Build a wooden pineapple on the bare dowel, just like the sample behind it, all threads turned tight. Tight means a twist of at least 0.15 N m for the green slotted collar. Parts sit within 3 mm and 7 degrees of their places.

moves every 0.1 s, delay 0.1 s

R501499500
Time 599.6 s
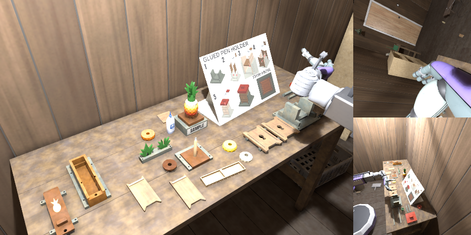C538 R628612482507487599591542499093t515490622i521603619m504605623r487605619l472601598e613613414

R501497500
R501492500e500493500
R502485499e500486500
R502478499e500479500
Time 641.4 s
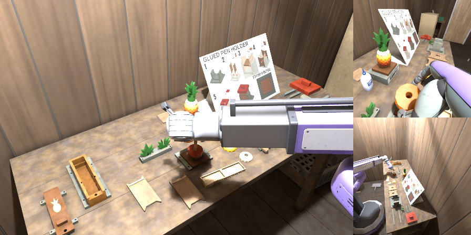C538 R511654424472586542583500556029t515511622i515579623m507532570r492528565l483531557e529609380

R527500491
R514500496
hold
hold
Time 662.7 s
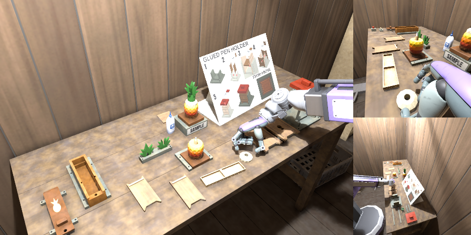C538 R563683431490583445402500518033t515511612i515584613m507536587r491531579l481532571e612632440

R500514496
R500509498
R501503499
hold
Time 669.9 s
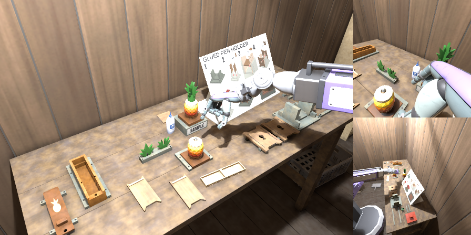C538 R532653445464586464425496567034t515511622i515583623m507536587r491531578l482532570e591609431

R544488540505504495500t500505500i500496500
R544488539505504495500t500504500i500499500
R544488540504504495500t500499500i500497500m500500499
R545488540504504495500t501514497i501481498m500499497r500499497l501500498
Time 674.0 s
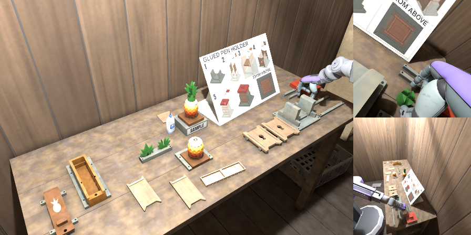C538 R650681520500600500451500587024t515518622i515577623m506537587r491532578l481532571e668623474

hold
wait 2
Rt500504500i500497500
Rt500508500i500493500
Rt500511500i500490500
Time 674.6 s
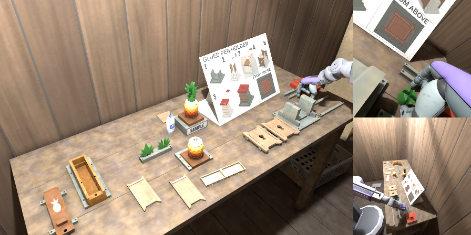C538 R650682520500600500451500587023t515519622i515576623m506537587r491532578l481532571e668624474

Rt500501500i500499500
Rt501507498i501494499m501499498r500499497l501500498
Rt500502499i500498500m500500499r500499499l501500500
Rt501510498i501491499m500499497r500499497l501500498
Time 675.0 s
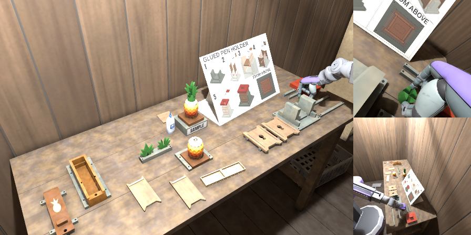C538 R650682520500600500451500587013t515525622i515570623m506537587r491532578l481532571e668624474

Rt501515496i502485497m500498496r500499496l502499496
Rt501516495i502484496m500498496
Rt501516495i502483496m501498496r500499496l502500496
Rm500498496r500499496l501500496
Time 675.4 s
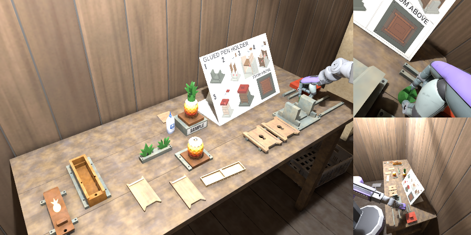C538 R650682520500600500451500587008t515528621i516568623m506535583r492530574l483531566e668624474

Rm500499496r500499496l501499496
Rm500499496r500499496l501499496
R500497499m500499496r500499496l501500496
R500487499m500499496r500499496
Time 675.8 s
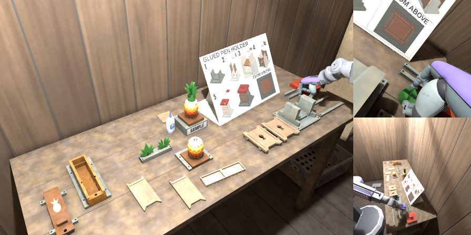C538 R650682520500600500451500587007t515528621i516567622m507533578r492529570l483530561e668624474

R500474499m500499496r500499496l500500498
R498465498500498500500m500499496r500500496l500500498
R495460496500495500500
R488455492500491500500m500500497r500500497
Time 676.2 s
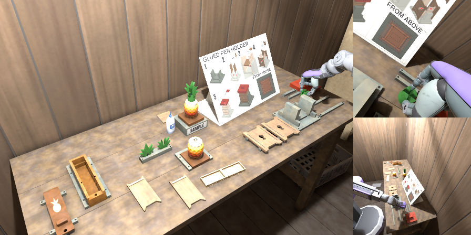C538 R649672520500600500450500587007t515528621i516567622m507532573r492528566l483530557e668617474

R481452488500487500500
R470459481500485500500
R460468475500483501500
R453479471500483501500
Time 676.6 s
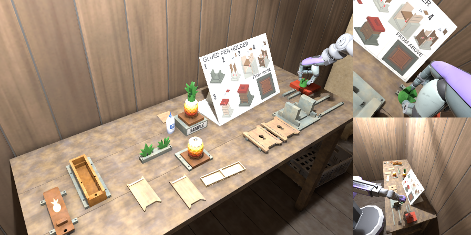C538 R640655514501600500436501576007t515528621i516567622m507532571r492528565l483531556e665603471

R451487469500484501500
R449494468499485501500
R448497467499485501500
R448499467499485501500
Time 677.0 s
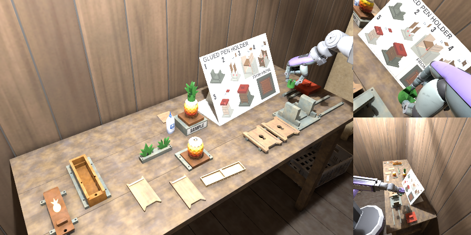C538 R620650503501600500421500561007t515528621i516567622m507532571r492528565l483531556e652598465

R449500467500485501500
R449500468500485501500
R449500468500485501500
R448499468499485501500
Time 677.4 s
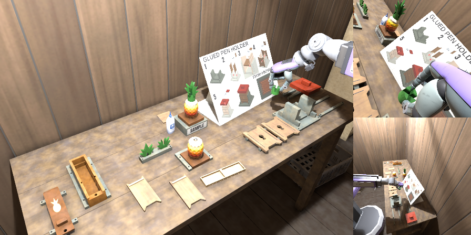C538 R599650490501600501410500543007t515528621i516567622m507532571r492528565l483531556e638598459

R448499468499485501500
R449500468499485501500
R449500468500486501500
R449500467500486501500
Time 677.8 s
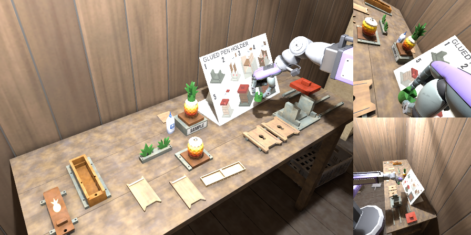C538 R579650478501600500403501524007t515528621i516567622m507532571r492528565l483531556e622598454

R449499468500485501500
R450499469499485501500
R452499470499486501500
R453500470499487501500
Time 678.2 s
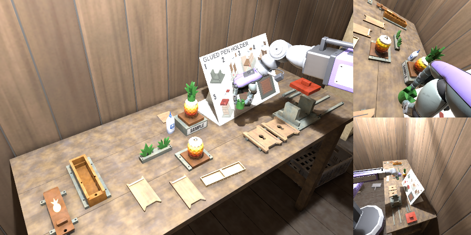C538 R558650465501600500400501505007t515528621i516567622m507532571r492528565l483531556e605598449

R453500471500487501500
R454500471500487501500
R453500470500487501500
R454499470499487501500
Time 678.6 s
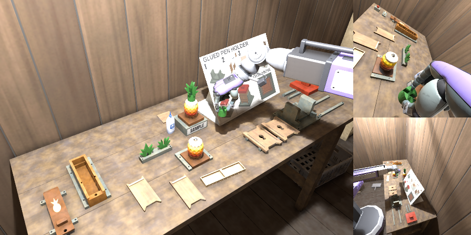C538 R539650454501600501401501487007t515528621i516567622m507532571r492528565l483531556e588598445

R454499471499487501500
R455499472499487501500
R457500473500488501500t503516495m500500499r500501498
R466500478500490501500
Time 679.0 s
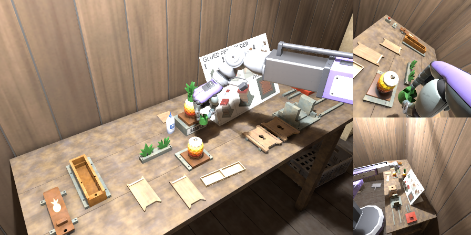C538 R521650443501600500405501470007t515528621i516567622m507532571r492528565l483531556e569598441

R476499484500493501500
R488499492
hold
hold
